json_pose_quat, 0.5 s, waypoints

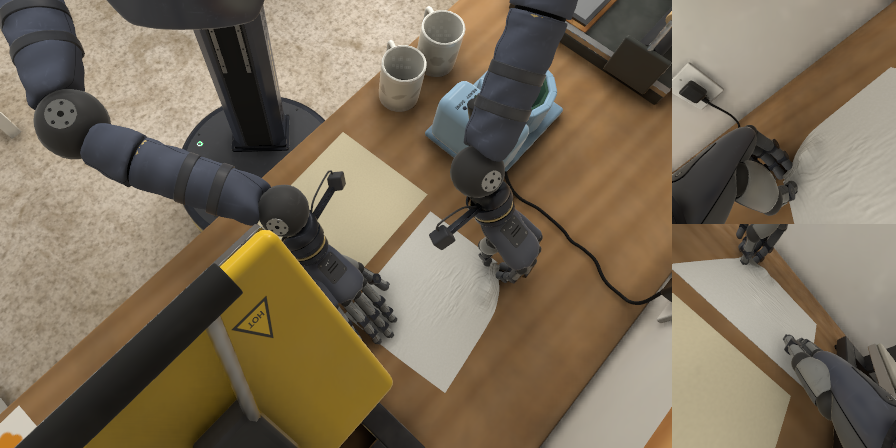R 554 241 -12, 10 -6 -99, 63 77 1, 30, tips 56 104 74, 27 144 97, 4 154 102, -18 145 97, -40 123 85. L 523 503 15, 1 0 -100, -67 -74 -1, 11, tips 15 -32 124, 21 -60 126, 4 -56 125, -12 -55 122, -28 -58 109. Camera 760 238 859, -36 0 -93, 2 100 -1
{"right": {"position": [0.554, 0.241, -0.012], "rotation": [0.058, 0.336, 0.940, -0.013], "gripper": 0.030, "thumb": [0.056, 0.104, 0.074], "index": [0.027, 0.144, 0.097], "middle": [0.004, 0.154, 0.102], "ring": [-0.018, 0.145, 0.097], "little": [-0.040, 0.123, 0.085]}, "left": {"position": [0.523, 0.503, 0.015], "rotation": [0.005, -0.934, 0.358, -0.006], "gripper": 0.011, "thumb": [0.015, -0.032, 0.124], "index": [0.021, -0.060, 0.126], "middle": [0.004, -0.056, 0.125], "ring": [-0.012, -0.055, 0.122], "little": [-0.028, -0.058, 0.109]}}

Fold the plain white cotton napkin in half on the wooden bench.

{"right": {"position": [0.555, 0.241, -0.015], "rotation": [0.054, 0.336, 0.940, -0.021], "gripper": 0.028, "thumb": [0.056, 0.104, 0.075], "index": [0.026, 0.144, 0.097], "middle": [0.006, 0.149, 0.107], "ring": [-0.017, 0.145, 0.097]}, "left": {"position": [0.518, 0.502, 0.028], "rotation": [0.003, -0.935, 0.356, 0.000], "gripper": 0.001, "thumb": [0.015, -0.041, 0.124], "index": [0.021, -0.048, 0.125], "middle": [0.004, -0.047, 0.126], "ring": [-0.012, -0.047, 0.122], "little": [-0.027, -0.050, 0.109]}}
